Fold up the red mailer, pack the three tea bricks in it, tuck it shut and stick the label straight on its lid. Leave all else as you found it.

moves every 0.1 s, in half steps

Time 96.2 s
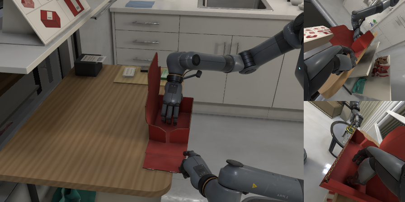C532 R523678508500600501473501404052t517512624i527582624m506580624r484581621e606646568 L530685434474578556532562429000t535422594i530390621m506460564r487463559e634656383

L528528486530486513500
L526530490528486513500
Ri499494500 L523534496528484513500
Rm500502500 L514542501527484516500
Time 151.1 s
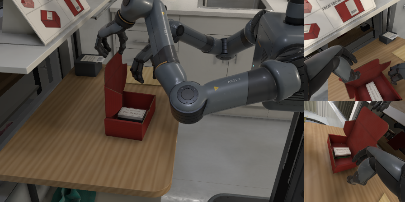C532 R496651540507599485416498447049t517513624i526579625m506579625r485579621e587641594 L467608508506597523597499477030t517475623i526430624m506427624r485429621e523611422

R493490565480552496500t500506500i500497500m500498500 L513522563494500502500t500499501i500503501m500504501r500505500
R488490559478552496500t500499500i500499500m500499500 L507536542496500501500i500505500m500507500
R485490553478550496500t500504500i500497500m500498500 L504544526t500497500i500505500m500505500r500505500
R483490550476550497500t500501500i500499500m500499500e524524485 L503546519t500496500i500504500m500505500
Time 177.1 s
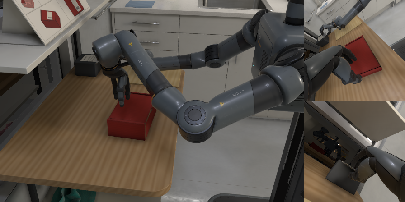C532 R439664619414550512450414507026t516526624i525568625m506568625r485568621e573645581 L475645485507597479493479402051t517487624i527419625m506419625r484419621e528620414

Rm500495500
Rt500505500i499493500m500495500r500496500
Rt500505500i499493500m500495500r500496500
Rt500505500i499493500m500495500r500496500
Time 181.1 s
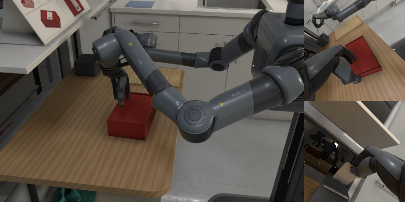C532 R445640616414550512450413507000t516542623i524554625m506555625r487551620e580649581 L475645485508597479493479402051t517487624i527419625m506419625r484419621e528621414

R573496404500504500500m500497499
R577492400
R573494401498502501500e576540460
R572496400500504500500e572536455
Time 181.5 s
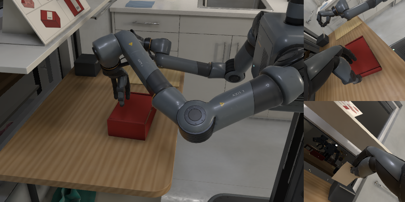C532 R461639595415550514451413508000t516542623i524554625m506555625r487551620e598660573 L475645485508597479493479402051t517487624i527419625m506419625r484419621e528620414

R573496398e570532449
R575496397500502500500e569528442
R575496397e567524433
R573496398500502500500e567518431
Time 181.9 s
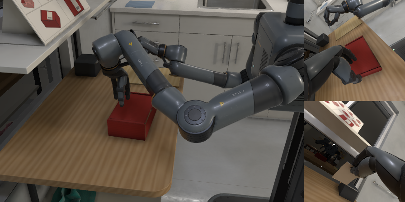C532 R475639576415550516451413509000t516542623i524554625m506555625r487551620e612667560 L475645485508597479493479402051t517487624i527419625m506419625r484419621e528620414

R569496397500502500500e566508448
R563498394500502500500e561498476
R546500385e536498490
R521502378e503500497
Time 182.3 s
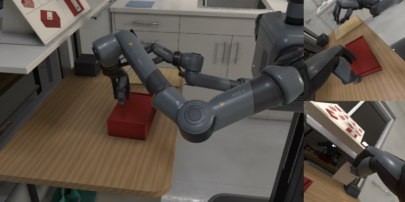C532 R490638550415550518451413510000t516542623i524554625m506555625r487551620e624667552 L475645485507597479493479402051t517487624i527419625m506419625r484419621e528620414

R499504375e473504500
R488506375e449506500
R483506374e432506501
R484508376e416500510
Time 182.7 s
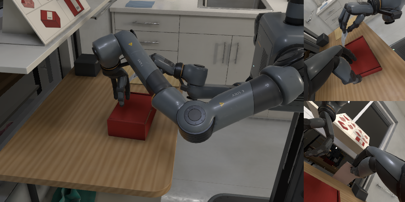C532 R489639526415550518451414510000t516542623i524554625m506555625r487551620e614668552 L475645485507597479493479402051t517487624i527419625m506419625r484419621e528620414

R490522410e435496511
R496538453500500500500e474498507
R504540480
R513532491
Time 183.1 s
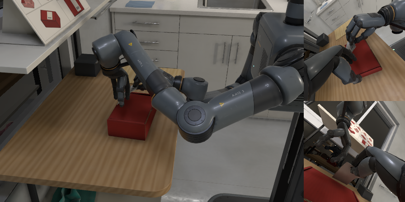C532 R487645510415550519451413510000t516542623i524554625m506555625r487551620e606668554 L475645485507597479493479402051t517487624i527419625m506419625r484419621e528620414

R519526497
R519526497
R519526497
R517526495 L501500502
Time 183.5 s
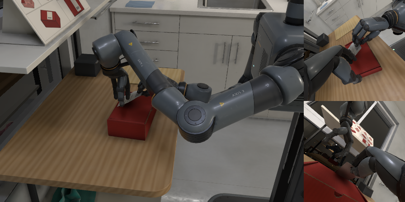C532 R491651509415550518451413510000t516542623i524554625m506555625r487551620e610668555 L475645485507597479493479402051t517487624i527419625m506419625r484419621e528620414

R516526497 L506504532
R514528498 L514510573
R510520499 L515526590
L515546580
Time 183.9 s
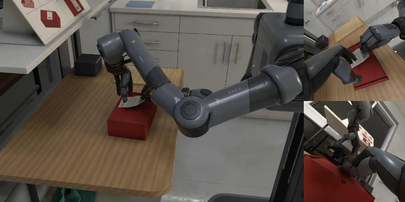C532 R494657508415550518451413510000t516542623i524554625m506555625r487551620e613668557 L477648498508597479493479402051t517487624i527419625m506419625r484419621e526621422

L510556547
L505558514
L502548499
R500500500 L502532499
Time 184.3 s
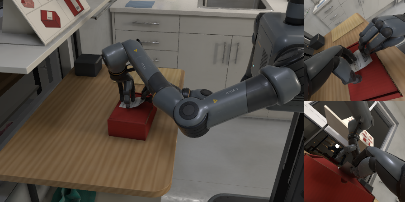C532 R494657508416550518451414510000t516540623i524554625m506555625r487551620e613668557 L478659504508597479493479402051t517487624i527420624m506419625r484419621e528625426

Rm500496498r500501500 L502520499
hold
Li500496501m500497501
Lm500496501
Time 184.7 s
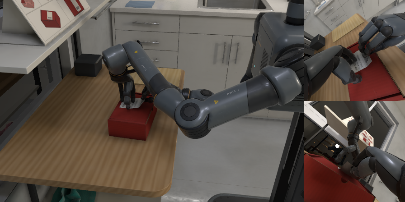C532 R494657508416550518451414510000t516540623i524553624m506554625r487552620e613668557 L479659505507598480493481402049t517487624i526422624m506422624r484419621e528626426

R498500501 L499516496i500495501
Rt502510497 Li501494501m500495501
hold
Li501494501m500494501
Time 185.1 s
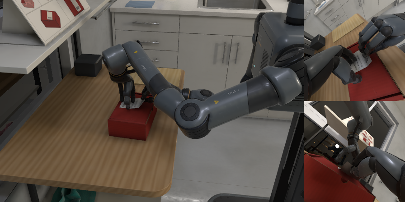C532 R494657508415550518451414510000t517539624i524553624m506554625r487552620e612668557 L478659504507598481493481402049t517487624i526421625m506421624r484419621e528626426

Li501494501
Rt501505499i500497499m500499500 Li501493500m500494501
Rt499500500i500500501m500499500
R500500500t500499500i500501500m500501500r500501500
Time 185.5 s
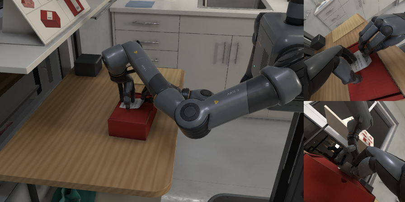C532 R494657508415550518451413510000t516538624i524553625m506554625r487552620e612668557 L478659504507598481493481402051t517487624i527420625m506420624r484419621e528626426

Rt500499500i500502500m500502500r500502500
Rt500499499i500503499m500503499r500503500 Lm500495502
Rt500499499i500504500m500504500r500504500
Rt500495499i501507500m500506500r499507501 Lm500494503
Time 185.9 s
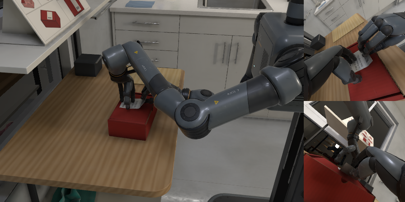C532 R495657508415550518451413510005t516535624i524556624m506557624r487555620e613668557 L478659504507598481493481402051t517487624i527419625m506420623r484419621e528626426

Rt501495499
Rr500504501
Rr500502500 Lm500493503
Lm500492503
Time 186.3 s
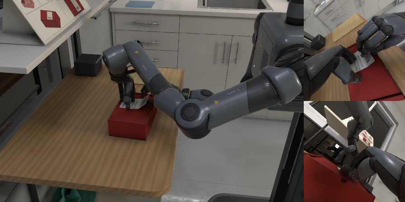C532 R495657508415550518451413510016t517529623i525562624m506561625r486561621e613668557 L478659505506598481493481402052t517487624i527417625m506421624r484419621e528626426

Rt501501500 Li500498501
Rt501502500 Li500499501
Lm500491503
R500500500t500502500i500501500m500501500r500501500 Li500500499m500491502
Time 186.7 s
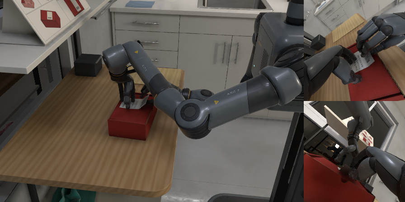C532 R495657508415550518451413510016t517529623i525562624m506561625r486562621e613668557 L478659505506598481493481402052t517487624i527416625m506421624r484419621e528626426

R504498499t500502500 Li500501500m500490502
R507496499t500501500i500502500m500502500r500502500 Li500501500
R507498499i500501500r500501500 Li500502500m500489502
R509498498i500501500r500501500
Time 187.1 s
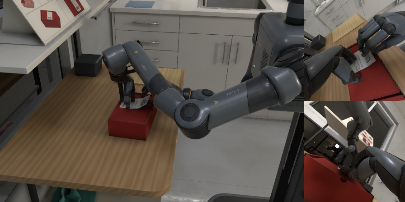C532 R496657508415550518451413510018t517528624i525563624m506563625r486563621e613667557 L478659505507598481493482402052t517487624i527416625m506421625r484419621e528626426

R509498498 Li500503500
R510496496i500501500m500501500r500501500 Lm500488502
R511496498t500503499 Li500504500
R511496498i500501500m500501500r500501500
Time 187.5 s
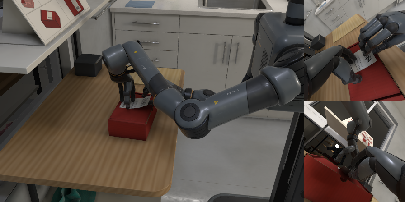C532 R497657508415550518451413510019t517529624i525564624m506564625r486564621e614667557 L478659505507598481493482402052t517487624i527418625m506420624r484419621e528626426

R511496498t500501499 Lm500488502
R507500499t500498500i500501500m500501500r500501500 Li500499500
R507502499r500501500 Li500499500
R509500498t500498500i500501500m500501500r500501500
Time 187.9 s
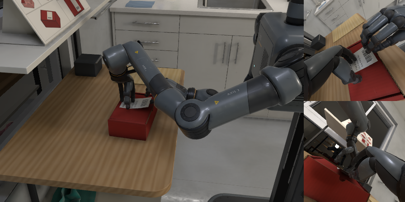C532 R500656507415550518451413510019t517529623i525565624m506565625r486565621e616667557 L478659504506598481493481402051t517487624i527420625m506419624r484419621e528626426

R510498496m500501500r500501500
R516498497t500498500i500502500m500502500r500502500
R526498496
R524498497
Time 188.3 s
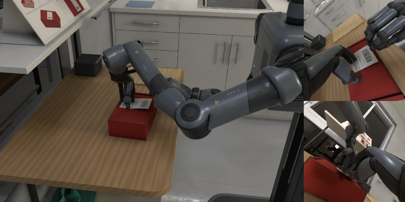C532 R504655506415550518451413510023t517527623i525567624m506567625r486567621e619667558 L478659504506598481493481402051t517487624i527419625m506419624r484419621e528626426

R510500499
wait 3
Lm500488503
R496502501
hold
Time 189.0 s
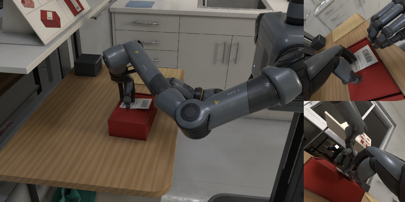C532 R506655506415550518451413510024t517527623i525567624m506567625r486568621e621667558 L478659504506598481493481402051t517487624i527419625m506419624r484419621e528626426

R496502501
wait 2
R509498540499488496500t500498500i500502500m500502500r500502500 L532502491
R521494578498474489500t500497500i500503500m500503500r500503500 L561490484
R528490592498470486500t500496500i500503500m500503500r500503500 L555504489496502498500
